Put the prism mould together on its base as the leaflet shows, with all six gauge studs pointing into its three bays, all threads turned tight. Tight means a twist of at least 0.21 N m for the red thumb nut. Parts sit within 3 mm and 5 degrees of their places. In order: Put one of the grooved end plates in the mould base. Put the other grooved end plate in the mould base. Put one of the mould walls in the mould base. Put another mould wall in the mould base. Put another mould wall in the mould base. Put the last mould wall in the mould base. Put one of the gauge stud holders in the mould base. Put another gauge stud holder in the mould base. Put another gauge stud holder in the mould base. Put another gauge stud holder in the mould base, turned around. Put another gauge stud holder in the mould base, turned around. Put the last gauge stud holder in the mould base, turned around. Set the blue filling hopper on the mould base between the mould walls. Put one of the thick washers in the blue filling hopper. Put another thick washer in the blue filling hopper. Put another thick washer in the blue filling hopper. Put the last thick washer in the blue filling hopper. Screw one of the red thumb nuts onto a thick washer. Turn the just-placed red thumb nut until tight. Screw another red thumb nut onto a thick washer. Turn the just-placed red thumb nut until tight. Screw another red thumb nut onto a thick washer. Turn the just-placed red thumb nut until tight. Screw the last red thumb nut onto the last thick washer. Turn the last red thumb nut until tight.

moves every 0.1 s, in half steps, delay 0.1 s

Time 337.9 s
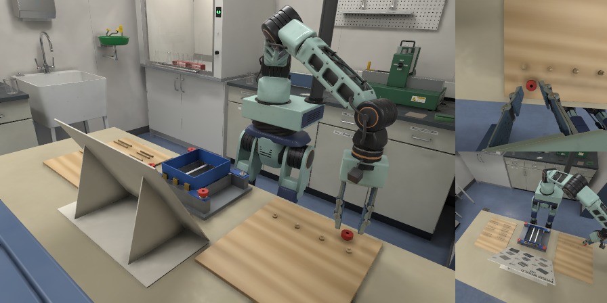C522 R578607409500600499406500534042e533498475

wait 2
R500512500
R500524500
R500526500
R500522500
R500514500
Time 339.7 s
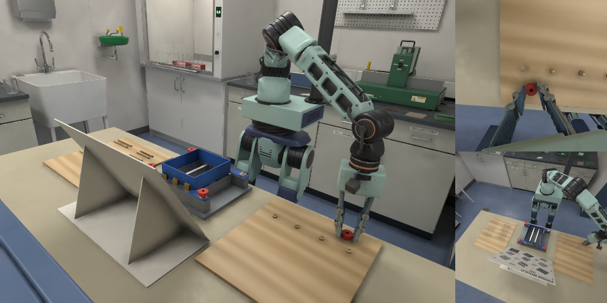C522 R577614410500600499406500533029e534501473

R500486500
R500466500
R500446500e491474511
R500434500e491470513
R495428503500496500500e490462518
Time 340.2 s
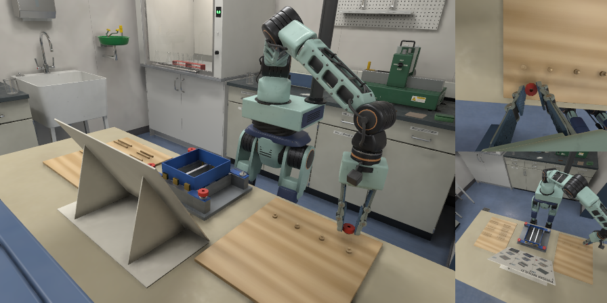C522 R577605409500600499406500533029e533496476

R492424509500488500500e485458521
R479428521502472501500
R460440537502450501500
R447460549500434500500
R442480555501426498500
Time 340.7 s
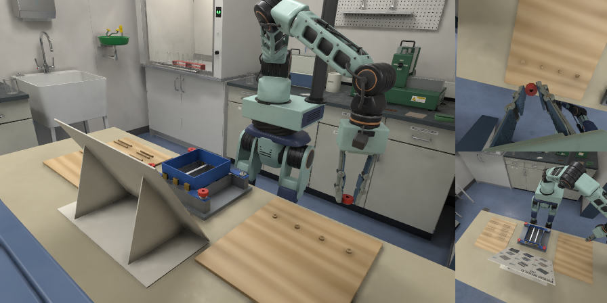C522 R569586417500600498400500498029e523482485

R440496557503424500500e429484537
R441500557502422501500e431490538
R439500559502422501500e435488542
R439500559502422501500e437490543
R440500557502422501500e437494546
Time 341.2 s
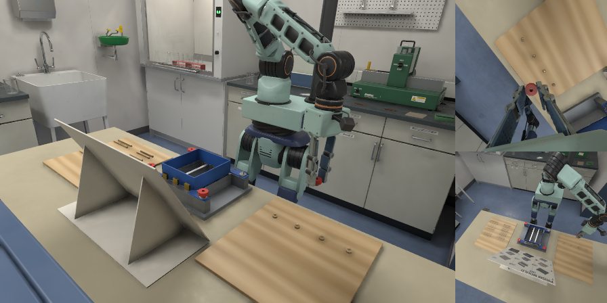C522 R555585432500600498423499436029e504477497

R442500555502424501500e438498547
R443500557502424501500e441500550
R439500559502422501500e440502554
R440500557502424501500e443506557
R442502555502424501500e445508558
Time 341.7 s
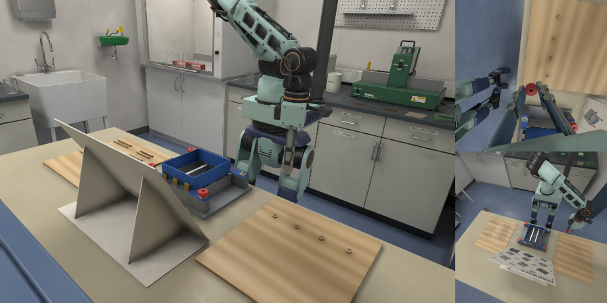C522 R537585449500600498493498400029e487477512

R441502557500422503500e445512564
R441500557500422503500e445514567
R442500558502422501500e449518569
R442502555502424501500e453520570
R447512549502432501500e459524563
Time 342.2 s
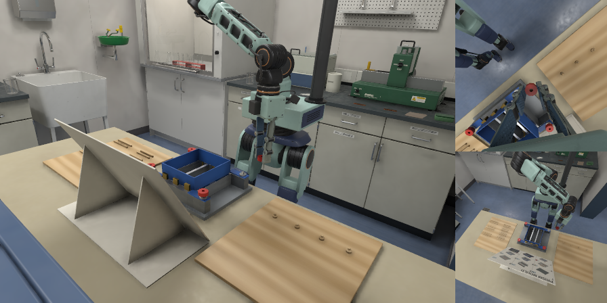C522 R522585463500600498557498418029e472481532

R459526541502446501500e468528544
R474538528502464501500
R487540512500482503500
R496532502
R500520500
